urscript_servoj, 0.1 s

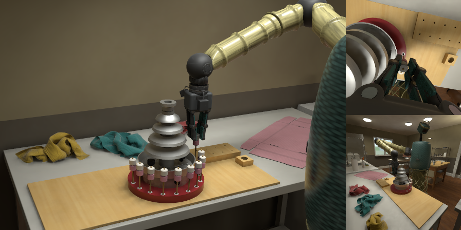R joints 116 48 55 121 99 69 -79, 629 -192 171, 0 1 -100, -58 -82 0, 19. Torso joints 775. Base. Camera -53 1019 715, 51 -79 -33, -84 -55 3
servoj([2.0324, 0.8395, 0.9639, 2.1048, 1.7201, 1.2010, -1.3810])
rq_move(213)
set_torso([0.775])
set_base([0.000, 0.000, 0.0000])

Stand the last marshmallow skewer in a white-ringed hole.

servoj([2.0229, 0.8342, 0.9536, 2.1090, 1.6949, 1.1871, -1.3669])
rq_move(221)
set_base([0.000, 0.000, 0.0001])
